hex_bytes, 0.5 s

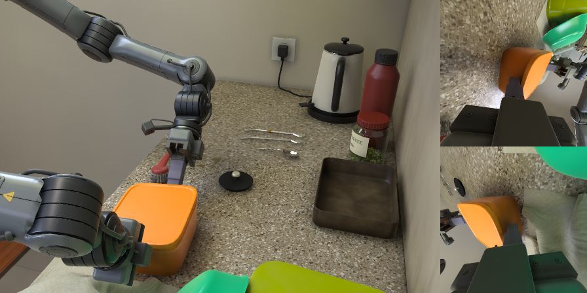R -142 543 576, 12 77 63, -15 64 -75, 0. L -100 536 784, -17 58 -80, -12 -82 -56, 0. Base. Camera 599, 0 48 88, 100 0 0

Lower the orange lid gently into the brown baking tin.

7B374E65EAE880D80BBCB8007C37CB800800800FC2800800800
